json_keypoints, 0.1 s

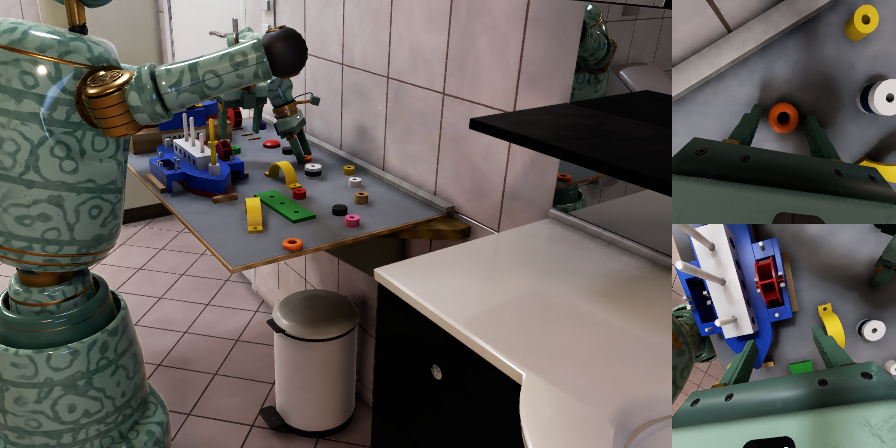R 471 -64 912, 2 24 -97, 99 -10 0, 76. L 706 -7 789, 24 -28 -93, -77 -64 -1, 59. Base. Camera -289 -1381 1331, 58 71 -40, 78 -62 2
{"right": {"points": [468.8, -91.9, 1028.8, 423.5, -58.8, 912.3, 519.4, -68.5, 912.2]}, "left": {"points": [676.9, 27.2, 900.3, 675.5, -32.0, 788.7, 736.5, 18.7, 789.2]}, "base": [0.0, 0.0, 0.000]}

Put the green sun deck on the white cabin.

{"right": {"points": [483.7, -131.7, 1008.0, 437.1, -106.9, 889.9, 533.1, -115.8, 889.6]}, "left": {"points": [676.8, 27.1, 900.5, 675.5, -32.0, 788.8, 736.4, 18.7, 789.4]}, "base": [0.1, 0.2, 0.000]}
